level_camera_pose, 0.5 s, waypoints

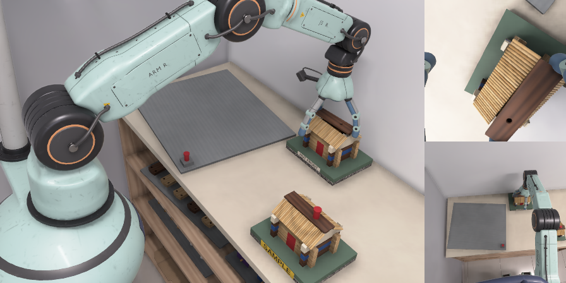R 303 698 948, -6 100 -7, 85 9 52, 141, tips 0 -82 147, 67 36 146, -68 39 146. Base. Camera 828, 0 63 78, 100 0 0
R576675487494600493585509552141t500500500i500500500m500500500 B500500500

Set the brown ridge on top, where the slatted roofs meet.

R576673487479597491583523552127i484498503m516497504
